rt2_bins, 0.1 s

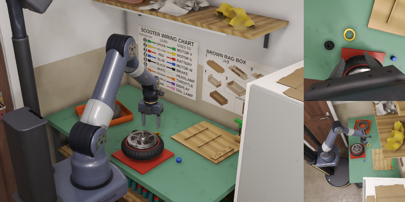R 523 153 108, 0 0 -100, 43 -90 0, 63. Base. Camera -595 -1011 1060, 62 64 -45, 72 -70 -1

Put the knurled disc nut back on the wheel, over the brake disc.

0 141 134 120 128 129 122 110 128 128 128
